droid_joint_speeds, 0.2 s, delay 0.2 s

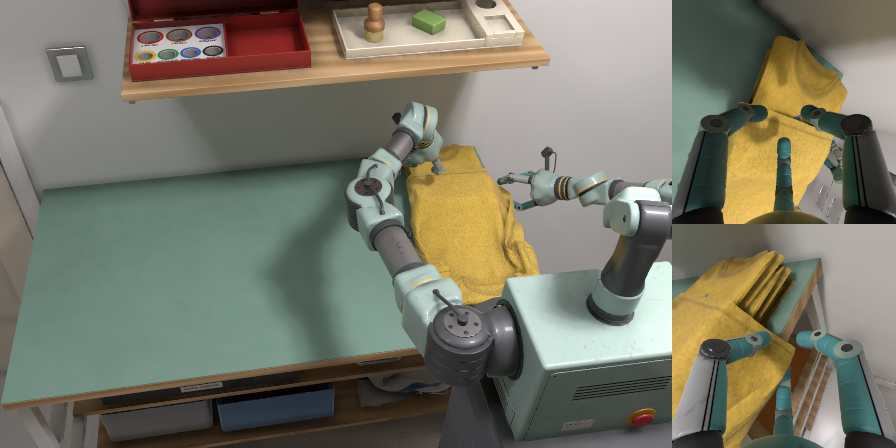R joints 80 33 -114 64 17 13 -147, 735 -151 793, 65 61 -45, 10 -66 -75, 36, tips 0 -26 146, 22 13 146, -23 13 146. L joints 86 16 -83 55 -121 72 -12, 747 76 895, 45 -27 -85, 72 -45 53, 44, tips 0 30 147, 26 -15 146, -26 -15 146. Torso joints 284. Base. Camera -551 503 1993, 70 -11 -70, -14 -99 1

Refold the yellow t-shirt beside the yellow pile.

[0.05, 0.05, -0.01, 0.09, -0.13, -0.03, -0.12, 0.80, 0.000, -0.012, 0.005, 0.021, 0.014, 0.006, -0.011, 0.005, 0.007, 0.00, 0.00, 0.00, 0.00, 0.00, 0.00, 0.00, 0.69, 0.000, 0.000, 0.000, 0.000, 0.000, 0.000, 0.000, 0.000, 0.000, 0.000, 0.000, 0.000, 0.00]
